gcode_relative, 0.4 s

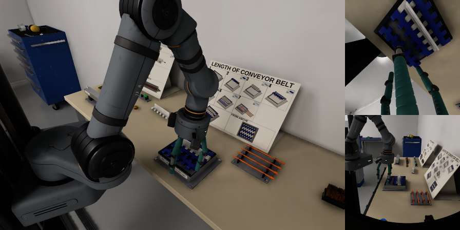R 400 -25 71, -15 2 -99, 91 39 -13, 89. Base. Camera 188 -461 589, 31 78 -55, 93 -38 -1

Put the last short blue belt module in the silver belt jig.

G91 G1 X0.4 Y0.5 Z-8.8 A0.0 B0.0 C0.0 S85.7
